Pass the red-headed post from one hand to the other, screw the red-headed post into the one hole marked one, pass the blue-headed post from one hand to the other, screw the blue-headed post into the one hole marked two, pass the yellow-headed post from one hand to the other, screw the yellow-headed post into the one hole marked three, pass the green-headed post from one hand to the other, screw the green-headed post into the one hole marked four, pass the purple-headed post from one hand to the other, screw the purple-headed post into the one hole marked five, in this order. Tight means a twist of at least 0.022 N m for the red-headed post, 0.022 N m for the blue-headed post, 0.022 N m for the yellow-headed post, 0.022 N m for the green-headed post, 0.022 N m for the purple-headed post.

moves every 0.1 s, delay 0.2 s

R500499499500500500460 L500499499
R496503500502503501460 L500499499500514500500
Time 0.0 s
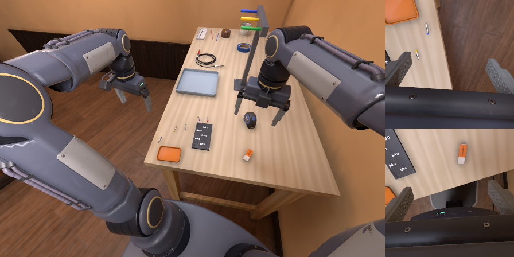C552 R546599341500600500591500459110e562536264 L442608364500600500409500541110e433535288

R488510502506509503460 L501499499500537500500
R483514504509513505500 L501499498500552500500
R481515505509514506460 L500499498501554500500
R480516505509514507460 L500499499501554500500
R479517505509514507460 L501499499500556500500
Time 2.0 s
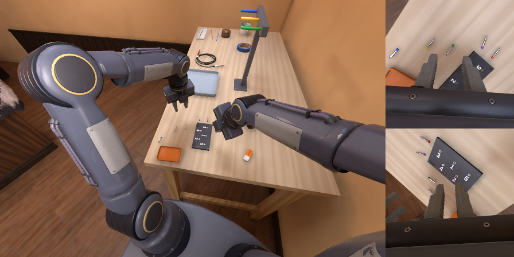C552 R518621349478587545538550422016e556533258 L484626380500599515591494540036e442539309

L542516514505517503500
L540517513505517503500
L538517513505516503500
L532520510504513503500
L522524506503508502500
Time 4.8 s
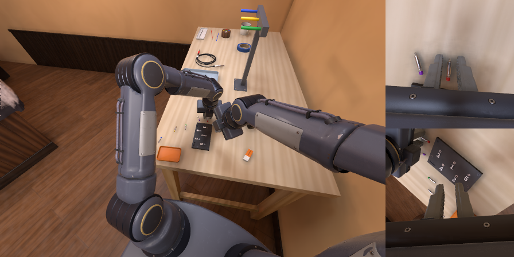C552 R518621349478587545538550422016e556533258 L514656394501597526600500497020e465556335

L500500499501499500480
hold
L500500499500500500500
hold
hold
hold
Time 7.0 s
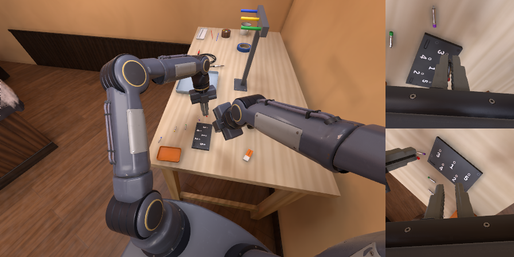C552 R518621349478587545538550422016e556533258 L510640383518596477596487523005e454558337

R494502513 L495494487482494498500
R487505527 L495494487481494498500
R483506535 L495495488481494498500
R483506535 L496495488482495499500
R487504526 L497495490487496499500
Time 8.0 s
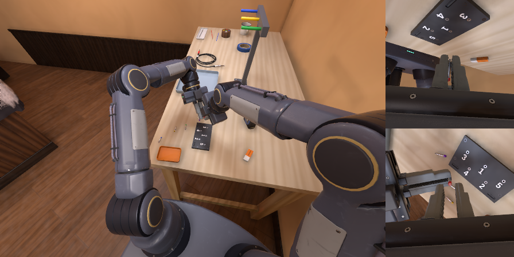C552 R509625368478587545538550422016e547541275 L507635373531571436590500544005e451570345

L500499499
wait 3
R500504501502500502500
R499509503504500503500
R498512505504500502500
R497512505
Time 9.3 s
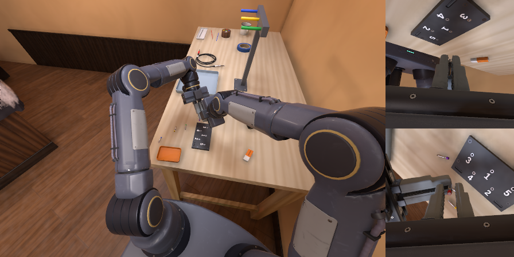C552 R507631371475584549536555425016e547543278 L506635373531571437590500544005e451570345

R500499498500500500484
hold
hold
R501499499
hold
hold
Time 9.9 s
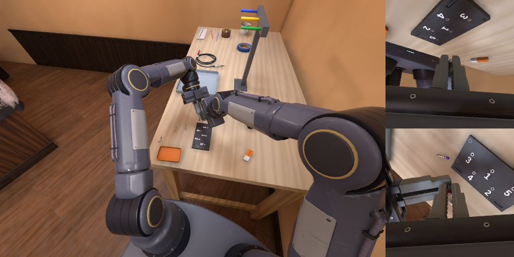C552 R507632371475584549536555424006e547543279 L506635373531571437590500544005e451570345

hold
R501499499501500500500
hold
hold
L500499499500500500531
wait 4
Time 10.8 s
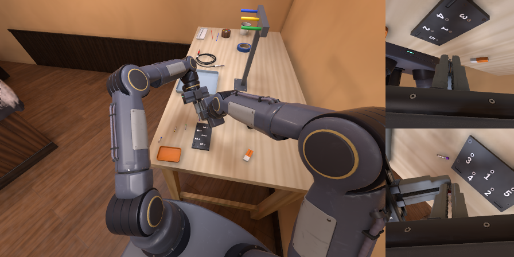C552 R507632371475584549536555425005e547543279 L506635373531571437590500544006e451570345

L501499498
hold
hold
R501500497497500498500 L499496503
R502503494491500496500 L495490510
R503505492487500494500 L491486517
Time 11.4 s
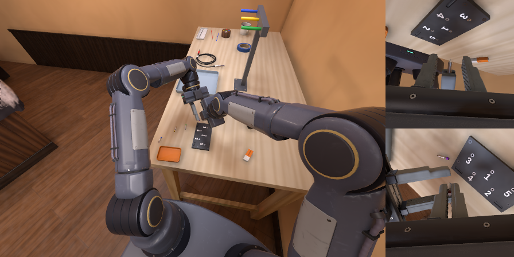C552 R508632371475583549536555425005e547543279 L506635373531571437590500544036e451570345

R504506490485500492500 L489486523
R505506489483500491500 L490490523
R505505490483500491500 L492493518
R505505490484500492500 L495496510
R505505489484500492500
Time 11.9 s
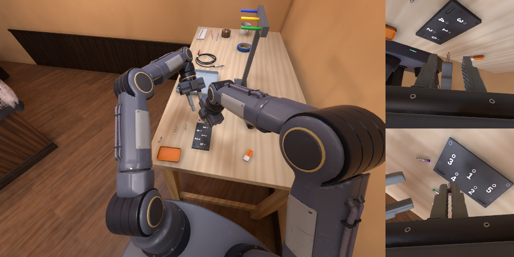C552 R509634367486595528541531414005e541547283 L502630383531571437590500544036e453575349

R505509490487500493500 L500499499
R503516493490500495500
R502518496494500498500
R501515498
R500510498
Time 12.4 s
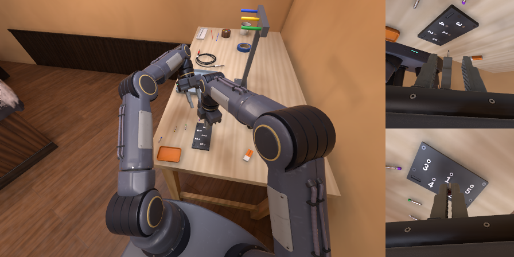C552 R511640363500600502544502410005e536555291 L500629386531571437590500544036e455577350

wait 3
R501499499
hold
L501499498
hold
hold
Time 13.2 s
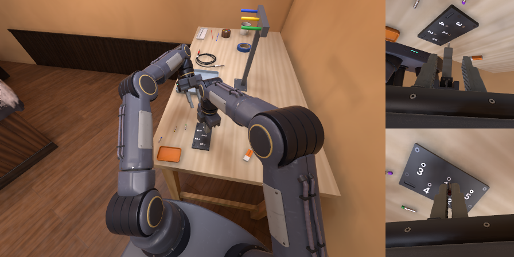C552 R512645363500600500544500410005e535557293 L500629386531571437590500544036e455577350

hold
R500505499
R500510500500500499500
R500511500
R500508500
R501505499
R501504499
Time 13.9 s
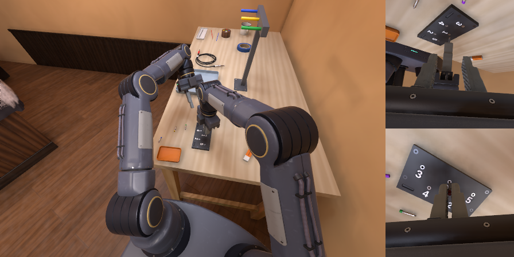C552 R511648363501600500544499410005e534559294 L500629386531571437590500544036e455577350

hold
R501501499
hold
hold
hold
R501501499500522500500 L486496497500499502500
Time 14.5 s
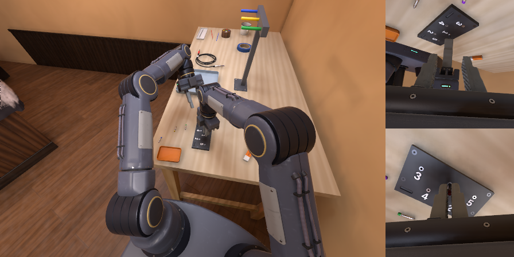C552 R511650363501600500544500410005e534559295 L501629386531571437590500544036e455577350

R501501499500544500500 L472493495499497504500
R501501499500552500500 L472494493499493508500
R501501499501553500500 L481497492499490512500
R501501499501553500500 L486498492499488513500
R501501499500554500500 L487499492498487514500
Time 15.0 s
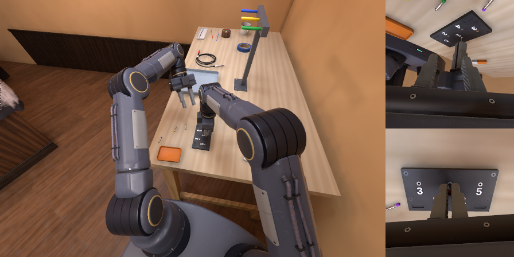C552 R512650363500600499484500401005e530560294 L491627384529573438586508550036e450573347

R501501499500553499500 L487499493499487514500
R501500499500550499500 L488499492499487514500
R501498499501531500500 L488498492499487513500
R501496499 L487499492499486513500
R501495499 L487499492500486513500
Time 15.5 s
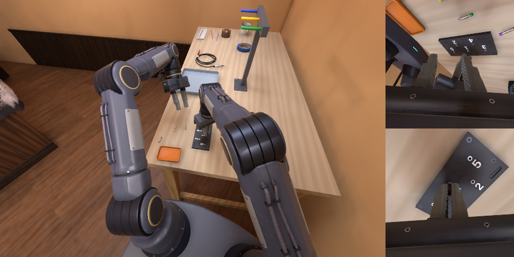C552 R512650363500600499411500454005e522561292 L484627380525578442566530569036e447565341

R501495499500500500500 L488499492500487513500
L488498492500487513500
L488499493500487512500
L492499494500491507500
L498499497500497502500
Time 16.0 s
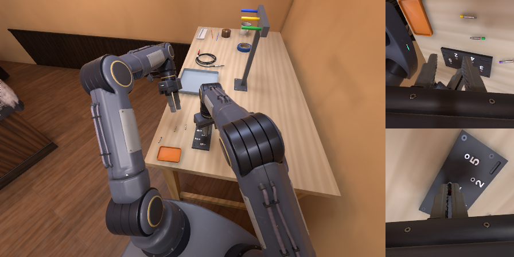C552 R512650363500600499409500458005e522561291 L477627376519583448537543582036e445557335

hold
L501499499
R500499499
hold
hold
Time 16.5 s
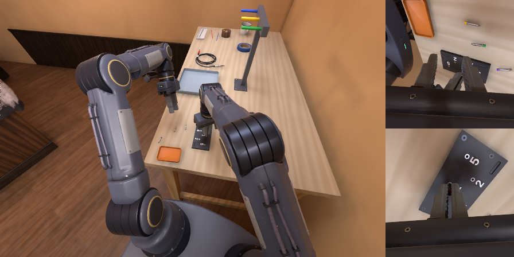C552 R512650363500600499409500458005e522561291 L475627376519584448531545584036e445556333

hold
R501499498500500500511 L495499496500494505500
L489499493501488510500
L487498492501485512500
R501499499500497500500 L488499492501485512500
R501499499500478500500 L487499492501485512500
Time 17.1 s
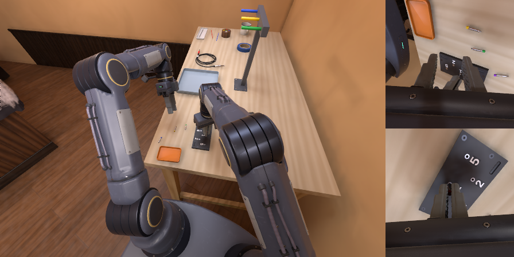C552 R511650363500600499409500457005e522561291 L473627375517585450520546586036e444554331

R500500499500457500500 L487499492501485512500
R500500498500448500500 L488499492501485511500
R500499499500447500500 L487499493502485511500
R500499499500446501500 L486498493502484511500
R501499499500447501500 L488498492502484510500
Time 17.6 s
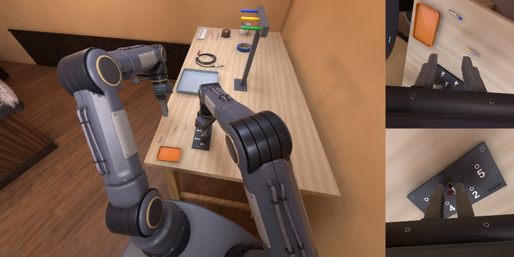C552 R512650363501600499443500418016e526560292 L466627371511589456485546588036e443548325

R501499499500445500500 L488499492502484510500
R500499499501446500500 L487499492502484510500
R500499499500447500500 L486499493502484510500
R500499499500447500500 L488498492503485510500
R501499499500446500500 L488498492503484510500
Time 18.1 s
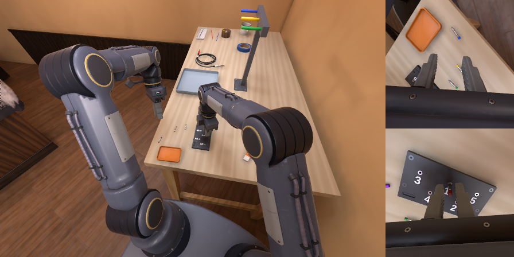C552 R512650363501600500540500409016e534559295 L458627367506592462450536579036e442544318

R501499498500446500500 L487498492503484510500
R500499499500447500500 L487499493503484509500
R500499499500447500500 L487499493504484508500
R500499499500447500500 L487499492504483508500
R500499498500446500500 L487498492504483509500
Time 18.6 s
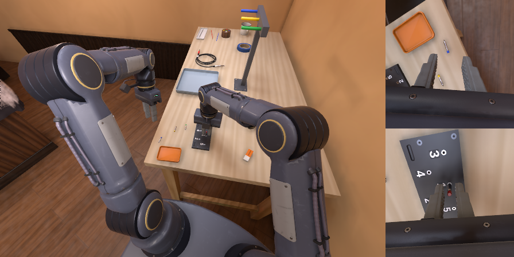C552 R511650363500600501599500485016e542560297 L451627364500595467424521561036e441541311

R501500499500446500500 L487498493504484509500
R501500499500445500500 L489499493504485508500
R500499499500445500500 L491499494503487506500
R500499499500446500500 L494498495502491503500
R501500499500447500500 L497499497501496502500
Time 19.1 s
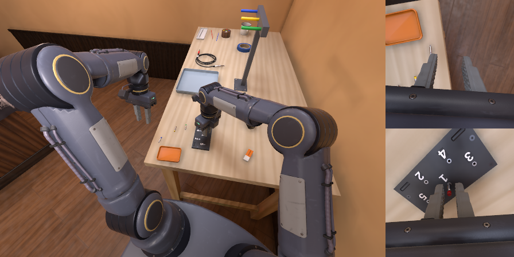C552 R512650363500600501566500576016e549563300 L444627361494596474407504536036e440538305

R501500498500446500500
R500499498500446500500
R500499499500446500500
R500499499500446500500
R501499499500446500500
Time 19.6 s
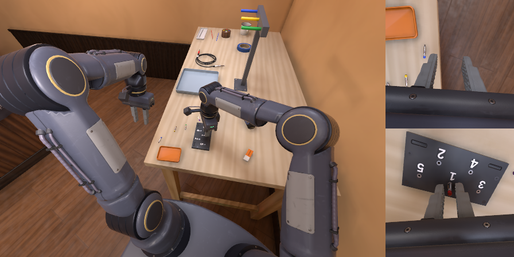C552 R511650363499600500471500596016e555567303 L442627360493596475404500528036e439537303

R501499499500447500500
R500500499500447500500
R500500499500446500500
R501499499500450500500
R501499499500469501500
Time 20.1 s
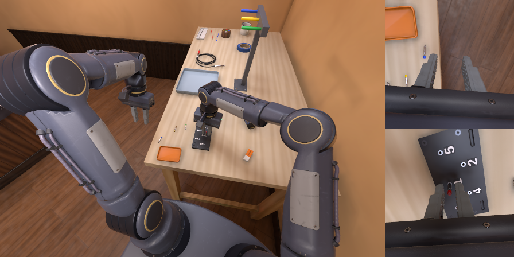C552 R511650363500600499403501525016e560571305 L442627360493596475404500528036e439537303

hold
hold
R500499498501500500484
hold
hold
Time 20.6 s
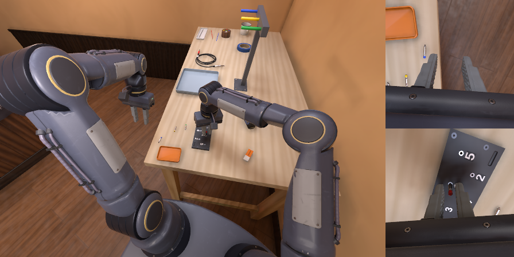C552 R512650363500600499403500477016e562573306 L442627360493596475404500528036e439537303

hold
hold
hold
R500499500500504500500
R500499500500523500500
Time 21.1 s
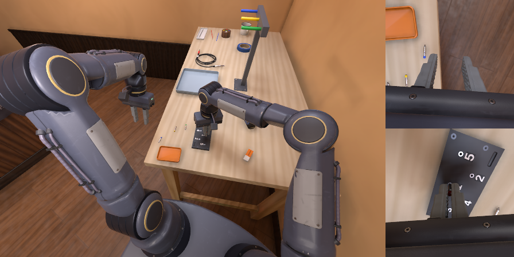C552 R512650363500600500403500477005e562573306 L442627360493596475404500528036e439537303

R500499499500543500500e496497499
R500499499500553500500
R500499499500554500500
R501499499501553500500
R501499499501554500500
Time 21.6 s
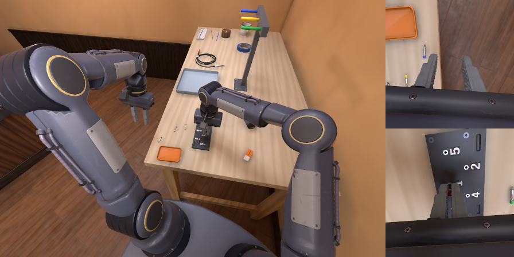C552 R511650363500600499405500530005e560571305 L442627360493596475404500528036e439537303

R501499499500555500500
R501499499499554499500
R501499499500553499500
R501499499500553500500
R501499499500553500500
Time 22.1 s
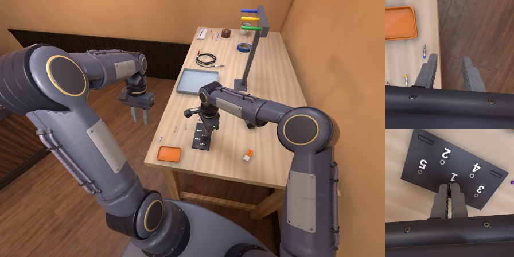C552 R511650363499600499476500597005e555567303 L442627360493596475404500528036e439537303

R501499499500553500500
R501499499500553499500
R501499499500553499500
R501499499500554500500
R501499499500553500500
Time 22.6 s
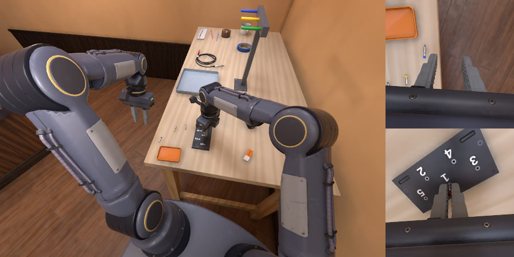C552 R511650363499600500568500573005e549563300 L443627360493596475404500528036e439537303

R501499499500553500500
R501499499500554500500
R500499499500555500500
R500499499500554499500
R500499499500552499500
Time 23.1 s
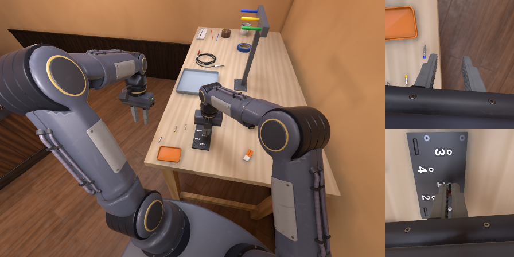C552 R512650363499600500598501480005e542560297 L443627360493596475404500528036e439537303

R500499499501553500500
R500499499501553500500
R500499499500554500500
R500499499500553500500
R500499499501553500500
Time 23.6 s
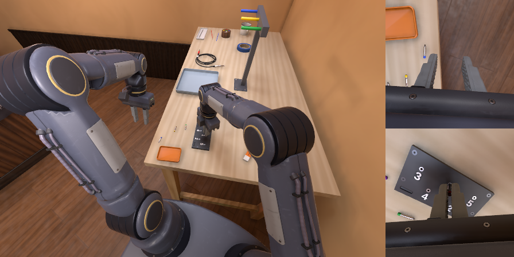C552 R512650363501600500535500406005e533559295 L442627360493596475404500528036e439537303

R500499499501553500500
R500499499500554500500
R500499499500554500500
R500499499501549500511
R500499499501532500500
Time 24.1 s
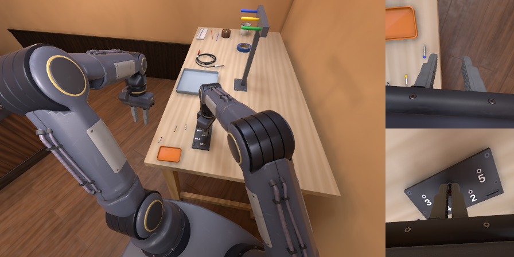C552 R512650363500600499439499421005e525560292 L442627360493596475404500528036e439537303

R500499499500512500500
R500499500500502500500
R501500499
hold
hold
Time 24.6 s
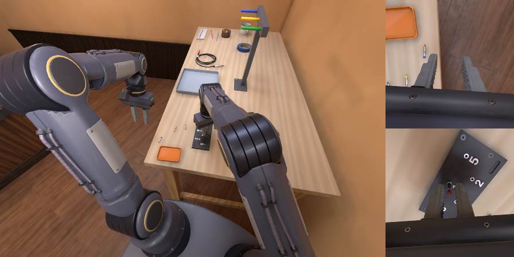C552 R511650363500600499409500458016e521561291 L443627360493596475404500528036e439537303

hold
hold
R501499499500477500500
R501499499500454500500
R501499499500447500500
R500499499500447500500
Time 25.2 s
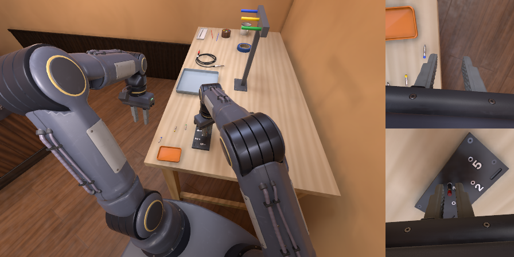C552 R512650363500600499422500438016e522561292 L443627360493596475404500528036e439537303

R500499499500446500500
R500499499500446500500
R501499499500446500500
R501499499500446501500
R500499499500446501500
